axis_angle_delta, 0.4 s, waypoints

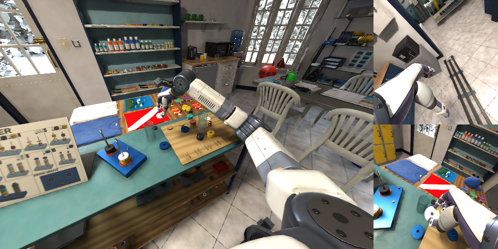R 669 -182 224, 1 31 -95, 99 10 4, 16, tips 15 24 124, 15 67 125, 6 45 65, -10 42 57, -21 42 52. L 100 731 304, -1 0 -100, 12 -99 0, 96, tips 15 12 123, 21 -106 124, 4 -106 125, -13 -107 122, -28 -104 102. Base. Head -28 37. Camera 127 -41 555, 71 -38 -60, -47 -88 0

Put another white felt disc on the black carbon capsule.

right position: 2.7 15.2 -0.1; rotation: -0.07 -1.00 0.06 1.0; gripper: 0.1; thumb: 0.0 0.5 -0.1; index: 0.1 -0.4 -0.1; middle: 0.0 0.0 0.0; ring: 0.0 0.0 0.0; little: 0.0 0.0 0.0
left position: 0.0 0.0 0.0; rotation: -0.44 -0.89 -0.14 0.1
